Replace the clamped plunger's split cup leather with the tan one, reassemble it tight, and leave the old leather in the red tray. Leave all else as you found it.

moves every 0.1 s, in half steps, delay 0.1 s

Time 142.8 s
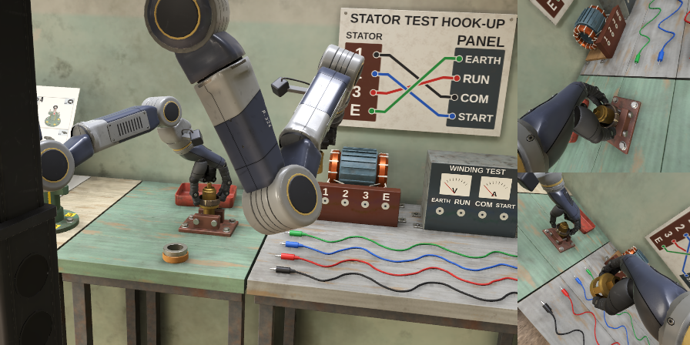C517 R527588555500600500484500599039t515519624i523573625m506573626r490543556l478542551e509578470 L474620595500600500419500441048t515487625i524424626m506424626r490460566l478461559e403584523

Lt501486498i499505499m500506498r500500497l501499498
L497496500t501481497i499508498m500509497
L497482500r500500497l501499497
L499464498t501481497i499510498m500511497r500500497
L499444498r500500497l500500498
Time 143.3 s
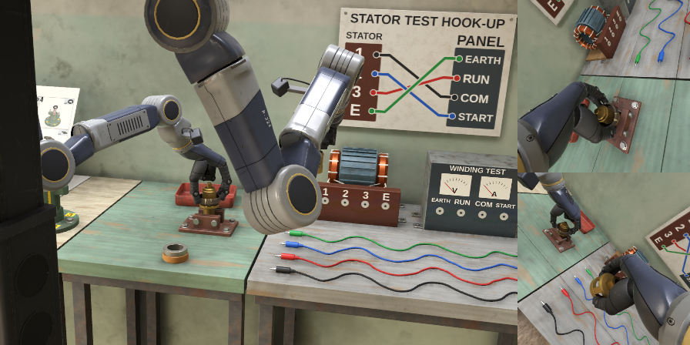C517 R527588555500600500484500599039t515519624i523573625m506573626r490543556l478542551e509578470 L474618595500600500419500441046t515485624i524425625m506425625r490460563l479460557e404583523

L497430503r500500497l500500498e535486502
L495430522
L491440546i499509499m500510498r500499497l500499498
L488470571
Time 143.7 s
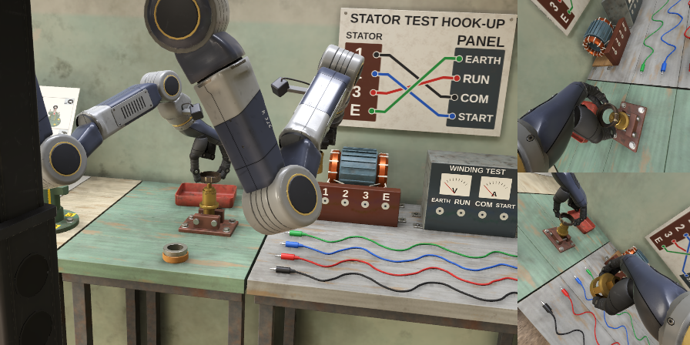C517 R527588555500600500484500599039t515519624i523573625m506573626r490543556l478542551e509578470 L474605597500600500419500441045t515486624i524425625m506425625r490460560l479460555e410581524

L486502588500502500500
L484516595500504500500m500510497r499499498l500499498
L484516595
L484514592
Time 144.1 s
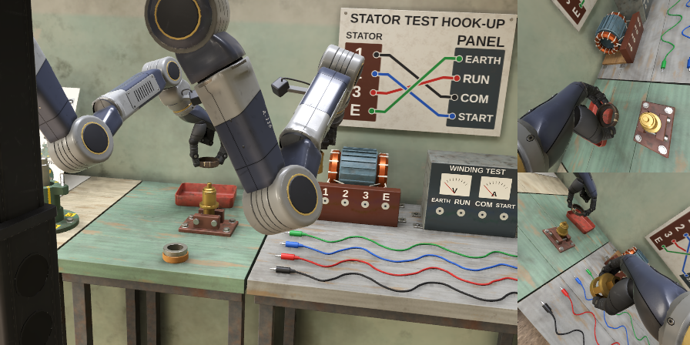C517 R527588555500600500484500599039t515519624i523573625m506573626r490543556l478542551e509578470 L471604618500600500418499443045t515486624i524425625m506425626r490459557l478459552e420573539

L486516588502502499500r500498499l500500499
L489526576e510466561
L490538562
L493548539
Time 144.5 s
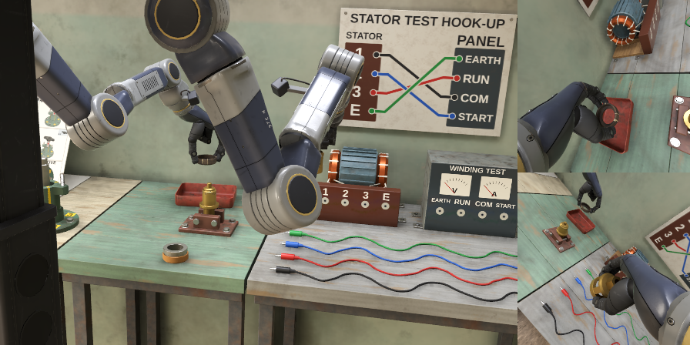C517 R527588555500600500484500599039t515519624i523573625m506573626r490543556l478542551e509578470 L469608635500600499417499444045t515486624i524425625m506425626r490457556l478458551e422567550

L495554519
L498548510
L497540505
L497530505
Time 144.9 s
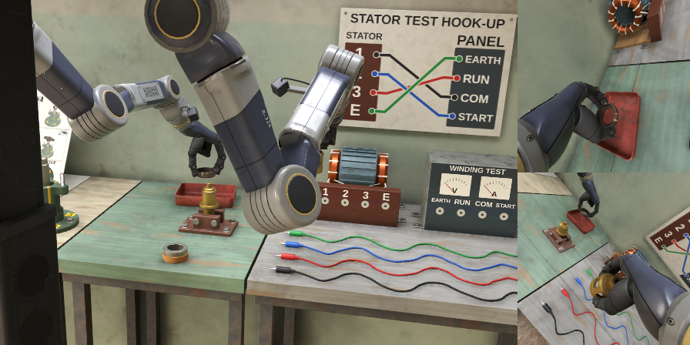C517 R527588555500600500484500599039t515519624i523573625m506573626r490543556l478542551e509578470 L468619641500600500417500444045t515486624i524425625m506425626r490457556l478458551e421566556

L497522503
L497510500
hold
Rt501533490m501483494
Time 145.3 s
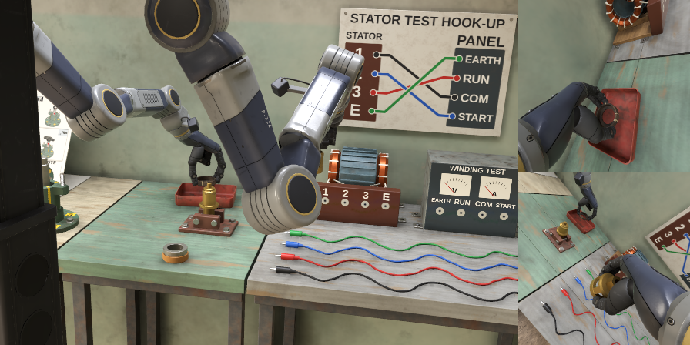C517 R527588555500600500484500599039t515519624i523573625m506573626r490543556l478542551e509578470 L468624642500600500417500444045t515486624i524425625m506425626r490457556l478458551e419566558

hold
L497500500
L500514503
L501528504
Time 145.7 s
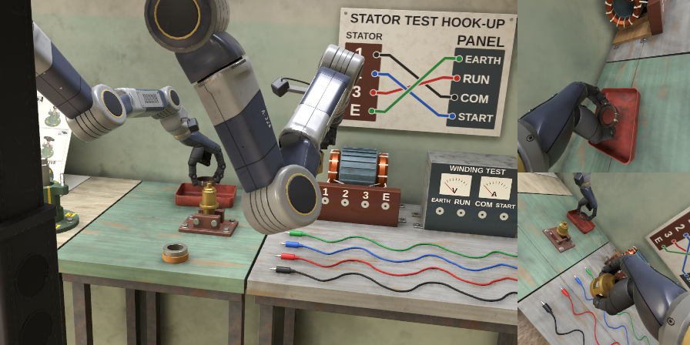C517 R527588555500600500484500599039t514518624i523573625m507573626r490543556l478542551e509578470 L468625642500600500417500444045t515486624i524425625m506425626r490457556l478458551e419566558

L498534501
Rt504534489i498482495m499484494 L497534500
L499528498
L497520497
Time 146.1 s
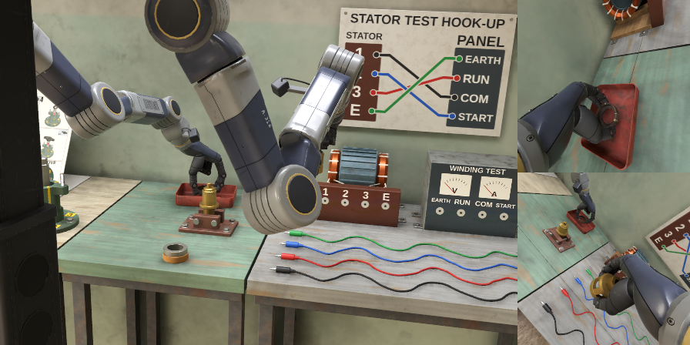C517 R527588555500600500484500599039t513518624i523573625m507573626r490543556l478542551e509578470 L469632643500600500417500444045t515486624i524425625m506425626r490457556l478458551e418565560

L496510498
hold
hold
Rt505534489m499483494 L497498497500498500500t500486498i499507499m500507498
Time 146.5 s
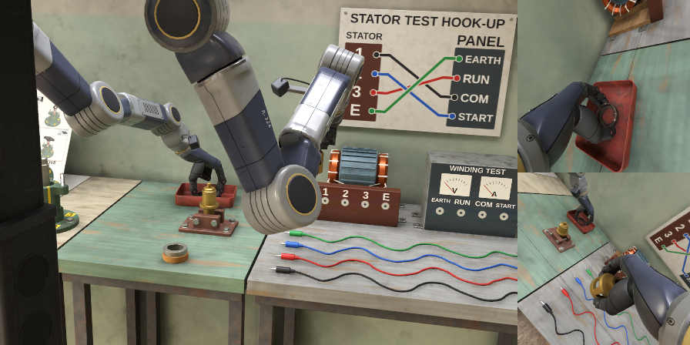C517 R527588555500600500484500599039t513519624i524573625m507573626r490543556l478542551e509578470 L469635643500600500417500444045t515486624i524425625m506425626r490457556l478458551e417565561

Lt500495500i500502500m500502500
L499498498500498500500t500501500i500499500m500499500
Lt500502500i500498500m500498500
Lt500503500i500496500m500497500
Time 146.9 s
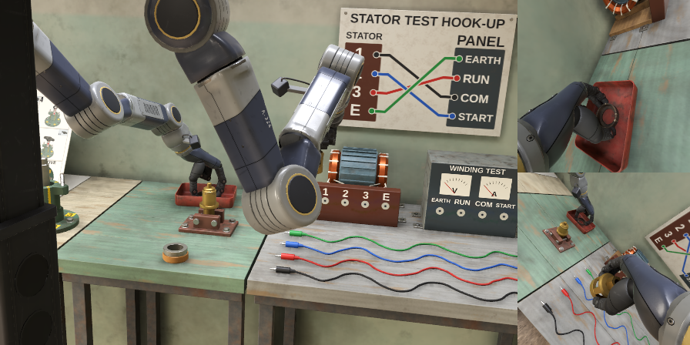C517 R527588555500600500484500599039t515519624i524573625m506573626r490543556l478542551e509578470 L469635643500600500418500442048t515488625i524424625m506424626r490457556l478458551e418565561

L496496498t500504500i500496500m500496500
L496480498t500509500i500489500m500486500r500502504l501502502
L497460497t500506500m500489500r500501504l501503503
L497438493t500503500r500502507l500501504
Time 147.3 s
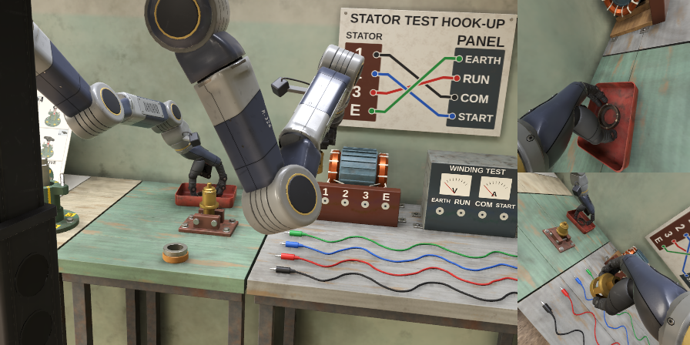C517 R527588555500600500484500599039t515519624i524573625m506573626r490543556l478542551e509578470 L469632643500600500418500442063t515494625i524416626m506415626r490458558l478460552e418565560

L495424484500502500500l500501503e518502475
L494420461500504500500r500500504
L493424437500506500500m500501500r500500502l501500502
L490434421498508501500r500500502l501500502
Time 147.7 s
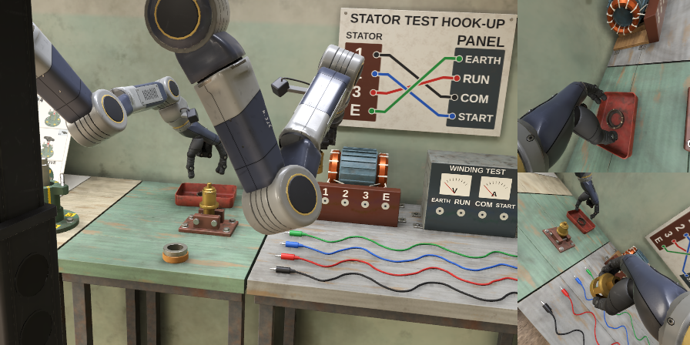C517 R527588555500600500484500599039t515519624i524573625m506573626r490543556l478542551e509578470 L468616637500600501417501444068t515495625i524412625m506411626r490459564l478461556e421567553

L488442412497508500500
L489454406497508500500r500500502l500500502
L488466402498510501500l500500502
L489480396498510501500e467530439
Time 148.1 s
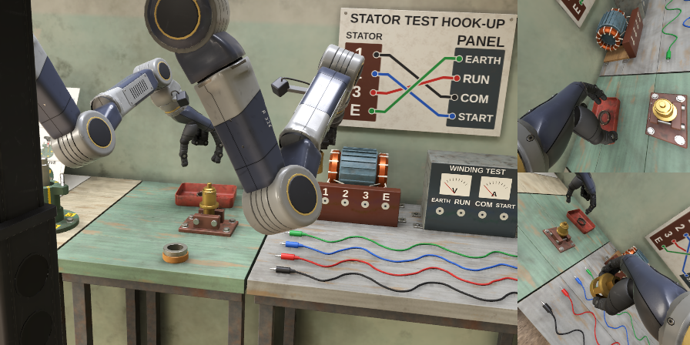C517 R527588555500600500484500599039t515519624i524573625m506573626r490543556l478542551e509578470 L466604618500600501414501449068t515495625i524412625m506412626r490459566l479461558e418575539

L489492394497510500500e457530440
Rt505534489i497482495 L487498395497510500500
L487502395498510501500
L487504395498510501500
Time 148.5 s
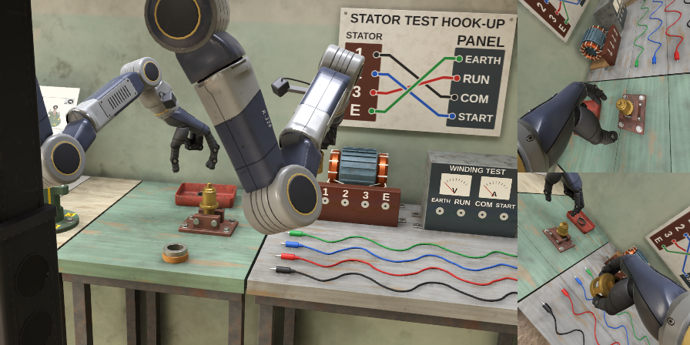C517 R527588555500600500484500599039t516518624i523573625m506573626r490543556l478542551e509578470 L464602595500600501410500455068t515495625i524412625m506412626r490459566l479461559e407582526

L487510395497510500500
L488528402499510498500
L490546411500510500500
L491556422498508501500
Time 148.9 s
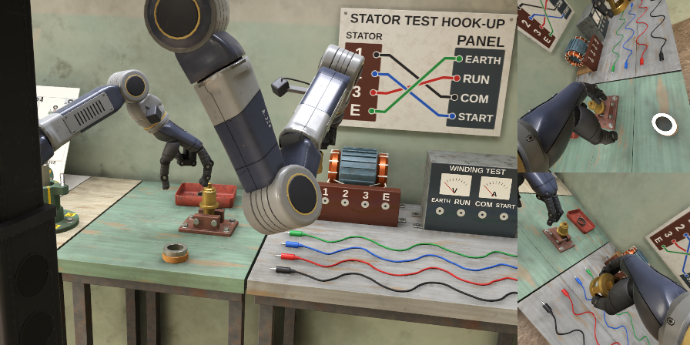C517 R527588555500600500484500599039t517518624i523573625m506573626r490543556l478542551e509578470 L462607573500600501407500462068t515495625i524412625m506412626r490459566l479461559e385587520

Rt501534489 L492558432497506500500
L492554442499506498500
L493546449500506500500
L493538457
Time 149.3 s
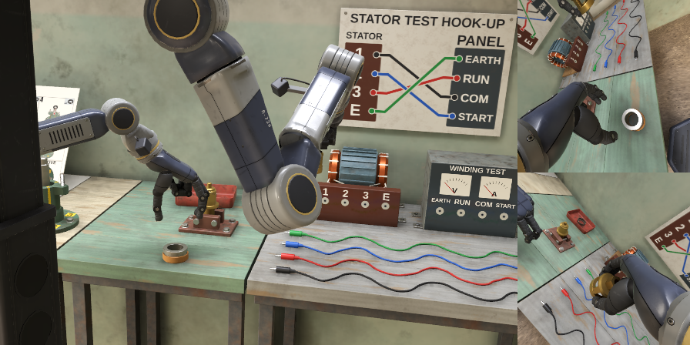C517 R527588555500600500484500599039t516518624i523573625m506573626r490543556l478542551e509578470 L460619558500600500406500467068t515495625i524412625m506412626r490459566l479461559e367587523

L494532464499502498500
L494524474499502498500
L495516481500502500500
L497508490500502500500
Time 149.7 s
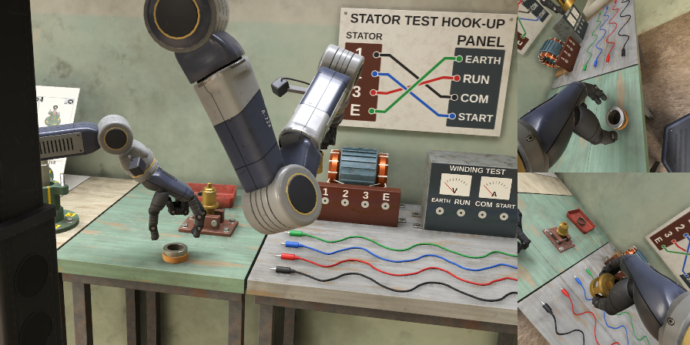C517 R527588555500600500484500599039t516518624i523573625m506573626r490543556l478542551e509578470 L460625551500600500405500469068t515495625i524412625m506412626r490459566l479461559e360586526

hold
L499500498
hold
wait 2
L498512501
